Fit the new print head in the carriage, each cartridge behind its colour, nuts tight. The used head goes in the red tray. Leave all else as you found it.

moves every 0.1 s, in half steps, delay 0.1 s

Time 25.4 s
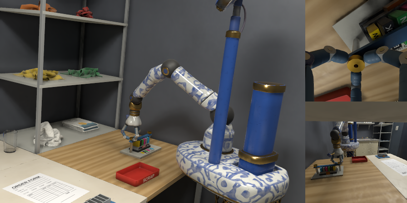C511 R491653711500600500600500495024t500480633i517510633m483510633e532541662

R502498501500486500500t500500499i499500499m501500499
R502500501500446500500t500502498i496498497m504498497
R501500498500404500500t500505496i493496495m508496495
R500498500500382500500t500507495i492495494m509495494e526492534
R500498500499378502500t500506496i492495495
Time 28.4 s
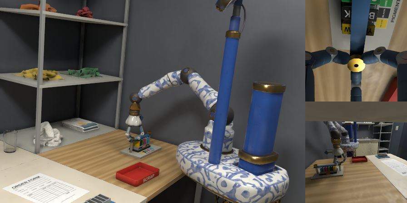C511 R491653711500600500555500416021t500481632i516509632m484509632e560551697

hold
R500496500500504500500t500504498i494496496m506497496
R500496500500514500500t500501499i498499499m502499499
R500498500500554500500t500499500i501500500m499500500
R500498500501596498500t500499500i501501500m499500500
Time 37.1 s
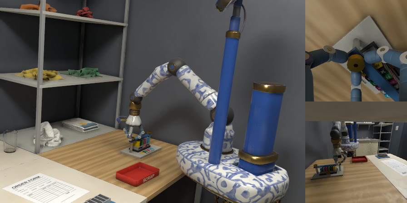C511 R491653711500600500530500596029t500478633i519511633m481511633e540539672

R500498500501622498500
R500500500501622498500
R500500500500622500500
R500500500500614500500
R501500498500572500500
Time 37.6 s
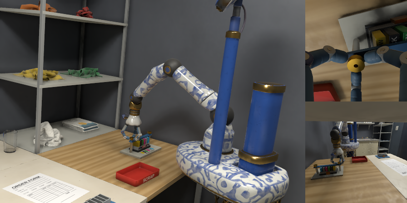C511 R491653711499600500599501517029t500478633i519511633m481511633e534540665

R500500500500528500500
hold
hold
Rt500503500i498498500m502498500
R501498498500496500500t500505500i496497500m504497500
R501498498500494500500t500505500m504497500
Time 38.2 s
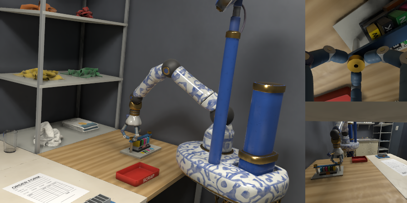C511 R491653711499600500600501495028t500478633i519511633m481511633e533540662

R500500500500486500500t500504500i499500500m505498500
R500500500500446500500t500500499i497498498m503499498
R502500501500404500500t500503497i494496495m506497495
R502500501500382500500t500505496i491494494m508496494
R500500500500378500500t500506496i491494494m508496494
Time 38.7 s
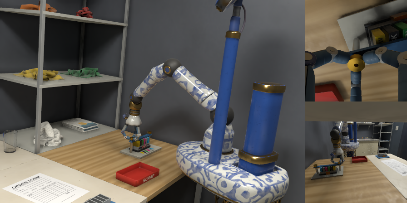C511 R491653711500600500595500532022t500481633i517510633m484509633e535540665

R500498500500378500500i492495495
R500498500499378502500m508496495
R500498500499378502500
R500498500499378502500
R500498500499378502500e529500536
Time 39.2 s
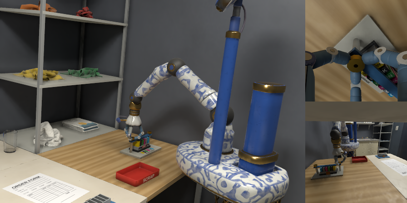C511 R491653711500600500503500600021t500481632i516509632m484509632e541539674

R501498498499378502500
R500498500500378500500
R500498500500378500500
R500498500499378502500
R500498500499378502500
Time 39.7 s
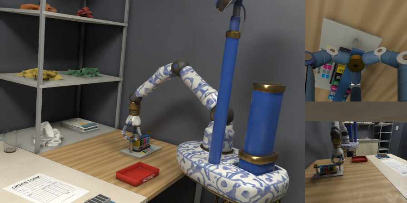C511 R491653711500600500412500548021t500481632i516509632m484508632e548540682

R500496500501378503500
R500496500499376502500
R500498500500376500500
R500498500500378500500
R500498500501378503500
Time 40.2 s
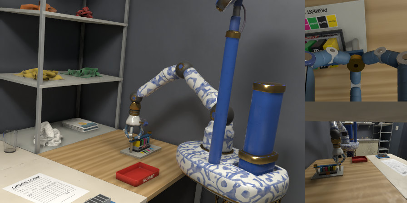C511 R491653711500600500412500452021t500481632i516509632m484508632e552543688

R500498500499378502500i493494495e526520529
R500498500500378500500
R500500500500378500500
R500498500501378503500
R500498500499386502500
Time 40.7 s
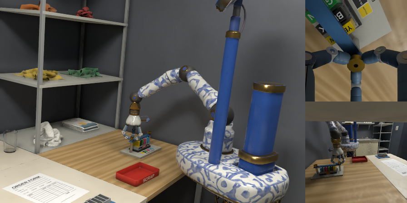C511 R491653711500600500503500400021t500481632i517508632m484509632e558548694

R500496500500426500500
R500494500
hold
R501496498
hold
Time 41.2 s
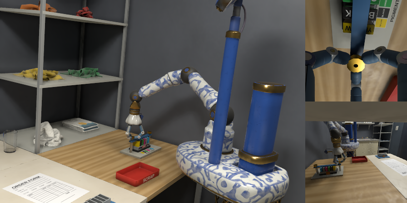C511 R491652711500600500555500416021t500481632i517508632m484509632e560550697

hold
R500484500
R499472497500502500500
R501472491500516500500
R501482484500538500500
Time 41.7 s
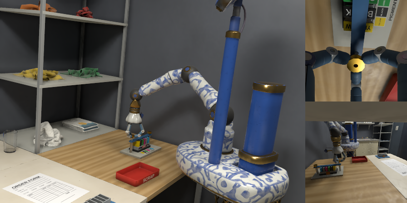C511 R491648710500600500553500415021t500481632i517508632m484509632e561547696

R501492472500566500500i492496495m507495496e497476483
R501496462500588500500
R502500456498600499500
R502502456498602499500
R502504456499604497500
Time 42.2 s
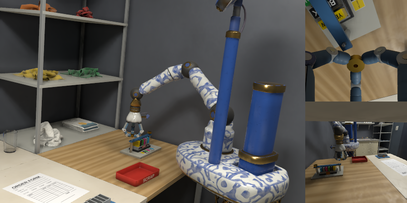C511 R491647703500600500496500400021t500481632i516509632m484508632e559541691

R502504456499604497500
R501506458500604500500
R502508463500602500500
R502510468498602499500
R501516469499600497500
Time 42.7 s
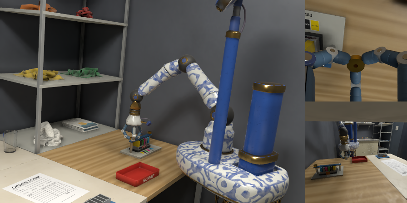C511 R492649691500600500412500452021t500481632i516509632m484508632e551533678

R502532468501578498500
R502548468500550500500
R501568477500524500500
R500582488500508500500
R501582496
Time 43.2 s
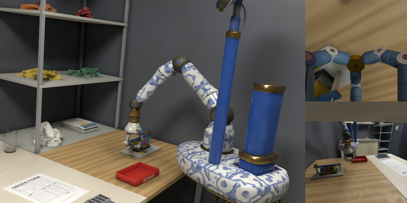C511 R492661684500600500400500501021t500481632i516509632m484508632e542538674

R501572498
R501550498
R500530500
R500514500t500505497i494496496m506497496
Rt500504498i495497498m504497498
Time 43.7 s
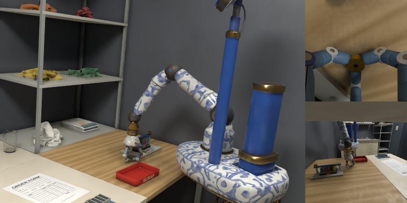C511 R492675684500600500400500501021t500481632i516509632m484508632e537546675

hold
hold
Rt500503498i496497497m504498498
Rt500501499i499499499m501499499
Rt500499500i501500500m499500500
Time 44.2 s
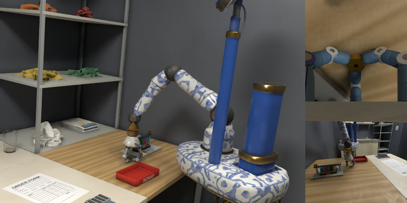C511 R492676684500600500400500500022t500481632i517509632m484509632e537546675

Rt500499500i501501500m499501500
Rt500498500i502501500m498501500
Rt500498500i502501500m498501500
Rt500494500i505503500m495503500
Rt500494500i505503500m494504500
Rt500495500
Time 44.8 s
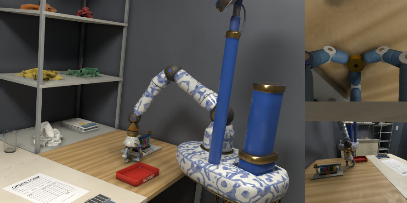C511 R492676684500600500400500500031t500476632i521511632m479511632e537546675

Ri503502500
hold
hold
R500496500
R500478500
R500454500e523470501
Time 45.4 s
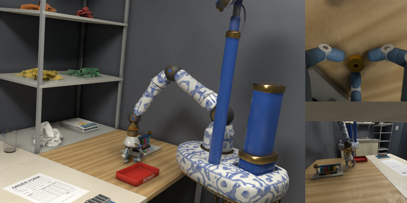C511 R492675684500600500400500500040t500472632i525514633m476514632e538545675

R500426500
R502408504500502500500
R506402516500510500500
R511410531498526499500
R516436544498558499500
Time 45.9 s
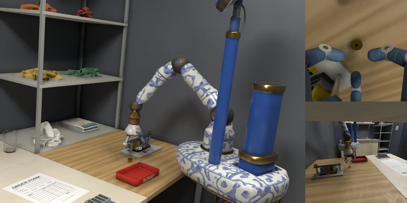C511 R492654686499600500400499505040t500472632i525514633m476514632e548531673

R517464554498590499500
R520484564499606497500
R525492571501608498500
R527496575501608498500
R526496577500608500500
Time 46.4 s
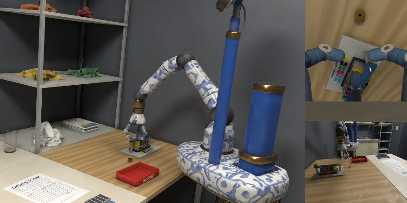C511 R497647700500600500430500571040t500472632i525514633m476514632e550529672

R526496577500608500500
R526496577501608498500
R527494575501608498500
R526496574501608498500
R527496575503608499500e495520518
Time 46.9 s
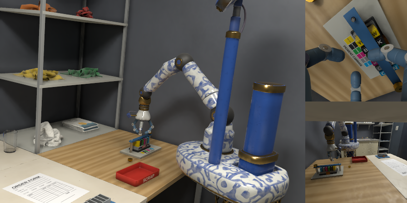C511 R504646720500600499521501598040t500472632i525514633m476514632e549532675

R527496575503608499500
R526494577500610500500
R526496574500610500500
R527496575501608498500
R527496572501604498500
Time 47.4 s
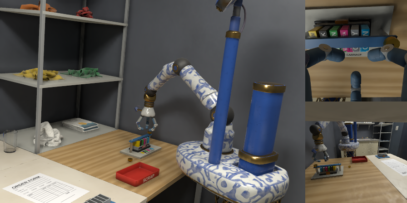C511 R511644739500600499593501536040t500472632i525514633m476514632e547539680

R520496561503586499500
R514498545502562501500
R509498523502534501500
hold
R500498500
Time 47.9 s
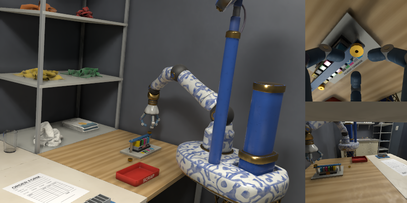C511 R516644753500600500595500469040t500472632i525514633m476514632e546547685

hold
R500502500500502500500
R500512500500524500500
R500524500498546499500
R500530500498554499500
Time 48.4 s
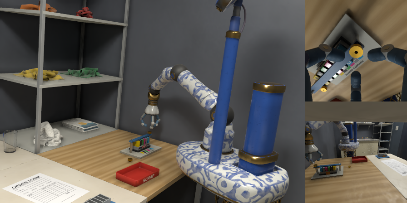C511 R516645753500600500591500459040t500472632i525514633m476514632e544549685

R500532500501550498500
R499532497501532498500
R501530498500512500500
R500518500
hold
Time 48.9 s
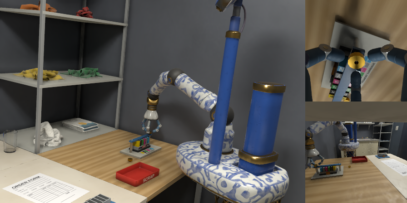C511 R516653753500600500575500434040t500472632i525514633m476514632e542553686

R500500500
hold
hold
hold
Rt500506500i496498500m504498500
hold
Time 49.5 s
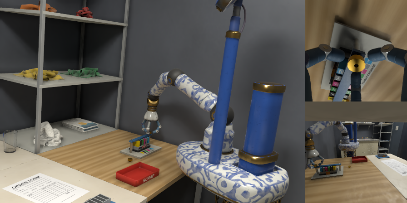C511 R516654753500600500575500434040t500472632i525514633m476514632e542554686

Ri496498500m504498500
Rt500503500i496498500m504498500
Ri496498500m504498500
Rt500502500i496498500m504498500
Rt500503500i496498500m504498500
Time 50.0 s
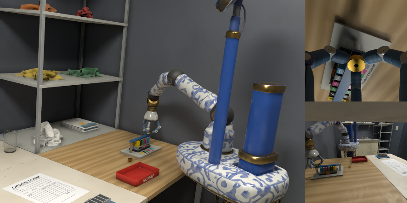C511 R516654753500600500576500434027t500479632i519511633m481511632e542554686

Rt500503500i496497500m504498500
Rt500504500i500500499m500501500
Rt500501499i496498498m504498498
Rt500504497i491495494m509495494
Rt500507494i486492490m514492490
R500500500500484500500t500508494
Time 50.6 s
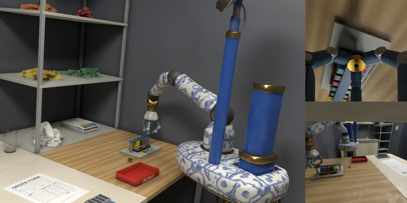C511 R516654753500600500576500434021t500482632i516509632m484509632e542554686

R500500500500456500500t500508495i487494491
R500498500500436500500t500507496
R500498500502428501500
R500498500502426501500
R500498500500426500500
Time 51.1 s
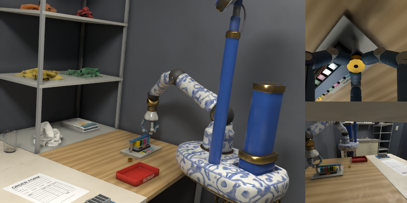C511 R516654753500600500598500482020t500482631i515509631m484509632e545552687

R500498500500442500500
R500498500499470502500
hold
R500498500500500500500
hold
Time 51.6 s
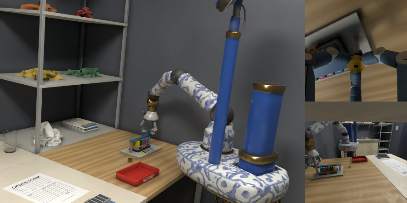C511 R516654753500600500600500509020t500482631i515509631m484509632e546552689

R500498500500474500500t500506496i489495494m512494493
R501498498500426500500i490495494m511494493
R501498498500390500500t500505497i491496495m511495494
R500498500500378500500m510495494
R500498500499376502500i491496495
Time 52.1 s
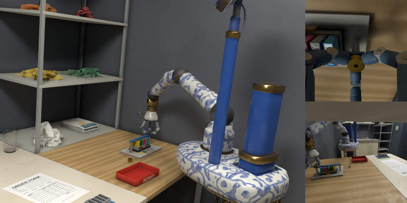C511 R516654753501600500580500560020t500482631i515509632m484509632e548551690

R500498500499376502500t500505497i492496495m510496494
R500498500499376502500
R500498500499376502500
R500498500499376502500
R500498500499376502500
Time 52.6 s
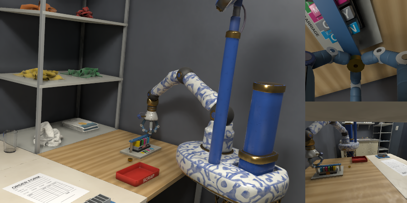C511 R516654753500600500470500595021t500481632i515508632m484508632e556551695

R500498500501376503500
R500498500501376503500
R500498500500376500500
R500498500500376500500
R500498500500376500500e530510520
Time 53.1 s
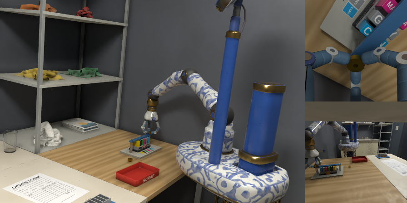C511 R516654753500600500403500525021t500481632i516508632m484508632e561551698

R500498500499376502500
R499498502499376502500
R499498502501376503500
R500498500502376501500
R498498499500376500500
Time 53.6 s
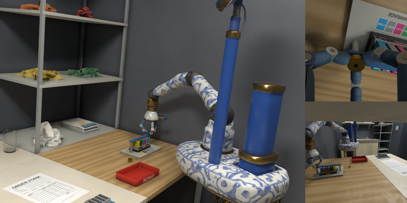C511 R516654753500600500435500424021t500481632i516508632m484509632e568554703

R498498499500376500500
R498498499499376502500i491497495m508495495
R498498499499402502500
R498498499500450500500
R498498499
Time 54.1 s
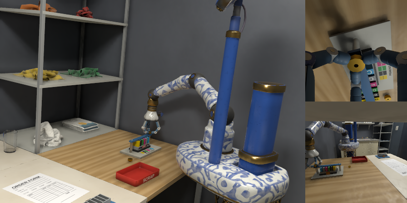C511 R516654753500600500528500404021t500482631i516509632m484509632e573558706

hold
hold
R498498499500504500500t500502499i496498498m505498498
R498498499500514500500t500499500i499500500m501500500
R498498499500554500500i501500500m499500500
R498500499500598500500t500498500i501501500m498500500
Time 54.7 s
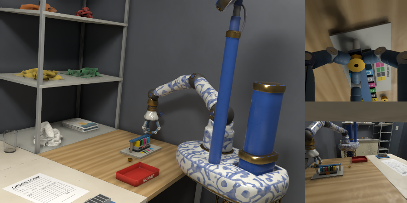C511 R516653753500600500522500403023t500481632i517509633m484510633e573557705

R498500499500620500500t500498499i501501499m498500499
R500500500498624499500t500498500
R503500499498624499500i500501499
R500500500499622497500e482492488
R500498500499622497500
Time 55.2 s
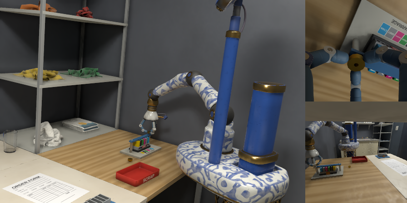C511 R516654753500600500425500433027t500478632i519510632m482510632e567554702

R500500500501624498500i501500500m499501500
R501500498500622500500
R500500500500622500500
R502498501498622499500t500500501
R500498500499622497500
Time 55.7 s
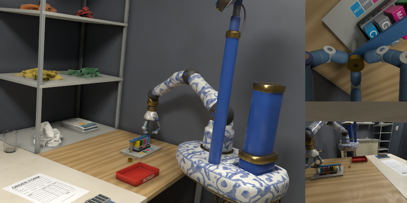C511 R516653753500600500407500537028t500478632i519511632m481511632e561551698

R500500500501622498500
R500500500501624498500
R500500500500624500500
R500500500500622500500
R500500500500622500500
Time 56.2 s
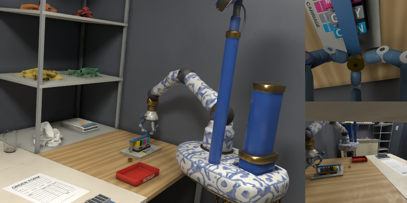C511 R516653753500600500481500598028t500478633i519511632m481511632e556551695

R501498498501622498500
R501498498501622498500
R500500500500622500500
R500500500500622500500
R502500501500622500500
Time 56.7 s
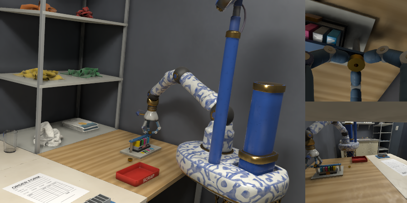C511 R516653753500600500585500552028t500478633i519511632m481511632e548551690

R500500500501622498500
R500500500499614497500
R498500499500574500500
hold
R502498501500504500500
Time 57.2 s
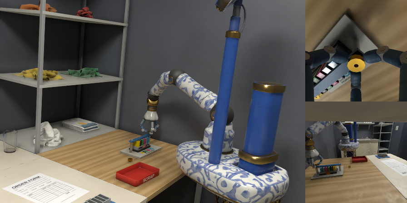C511 R516653753500600500595500469028t500478633i519511632m481511632e543553687

hold
hold
Rt500503500i498499501m502499501
R500500500500498500500t500505500i496498501m504498501
R500500500500494500500t500505500i496498500
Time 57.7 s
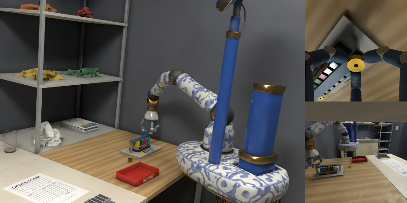C511 R516653753500600500595500467026t500479633i519510633m481510633e543553687

R500500500500484500500t500499500i495498500m501500500
R500500500500446500500t500500499i498499498m503499498
R500500500500404500500t500503497i495497496m507497496e523492515
R500500500500382500500t500506496i492495494m510495494
R500500500499378502500t500507496i492494494m510495494
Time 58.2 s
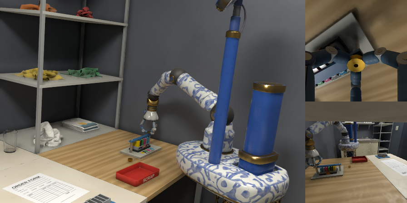C511 R516653753501600500599500516022t500481632i515510632m483509633e547551689

R498498499499378502500t500506497
R498498499501378503500i493494495
R500498500501378503500
R500498500500378500500
R500498500500378500500
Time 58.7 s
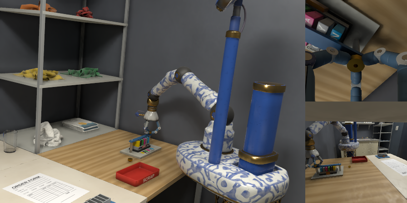C511 R516654753500600500531500595021t500482632i515510632m484509632e554550693

R498498499499378502500
R500498500499378502500
R500498500500378500500
R501498498500378500500
R500498500499376502500
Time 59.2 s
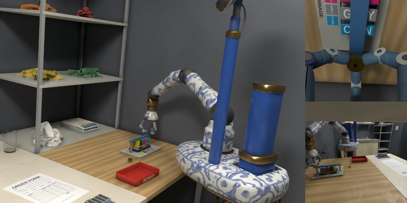C511 R516653753500600500429500570021t500481632i515510632m484509632e560551697

R500498500499376502500
R500498500502378501500
R500498500502378501500
R500498500499378502500
R500498500499378502500
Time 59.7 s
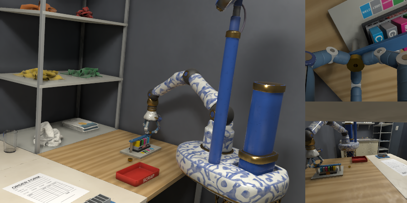C511 R516653753500600500402500478021t500481632i515510632m484509632e565552700

R500498500500378500500
R500498500500378500500t500506496i493494495m507495495e526516515
R500498500500378500500
R500498500501378503500
R500498500499386502500
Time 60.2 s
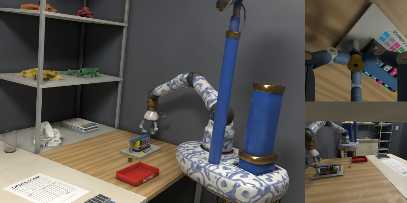C511 R516653753501600500486500401021t500482632i515510632m484509632e572557705

R499498502499426502500
R499498502500470500500
hold
hold
R500498500500506500500t500504498i495495497m505495497
